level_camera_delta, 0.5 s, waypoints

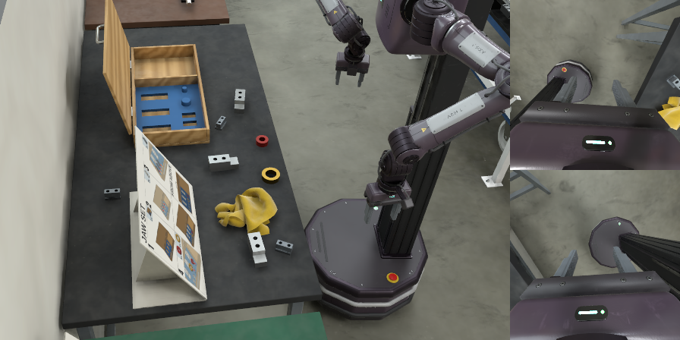R 390 1241 1748, 3 98 20, 99 -1 -12, 67. L 404 1227 1098, 0 100 0, -97 0 -22, 67. Base. Camera 1348, 3 70 72, 100 -5 0

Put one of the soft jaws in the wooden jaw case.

R488489509512494499500 L508503500500504500500 B500500500
